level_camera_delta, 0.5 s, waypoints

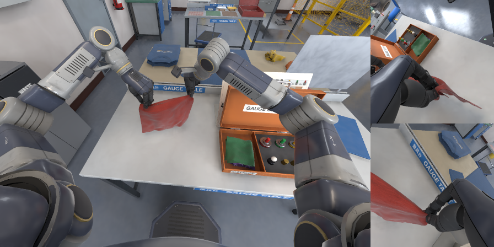R 21 374 461, 0 100 0, -38 0 92, 0, tips 12 39 125, 19 51 126, 8 48 124, -10 43 56, -22 42 51. L -164 371 385, 0 100 1, -90 0 43, 0, tips 13 -41 124, 20 -53 126, 6 -47 124, -10 -43 56, -22 -42 51. Base. Head 5 52. Camera 605, 0 79 61, 100 0 0

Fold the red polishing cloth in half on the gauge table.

R511535473500500500500t506528488i500484493m497491495r500500500l501499501 L510536473500500500500t505474488i500517493m499510494r500500500l500500500 B500500500
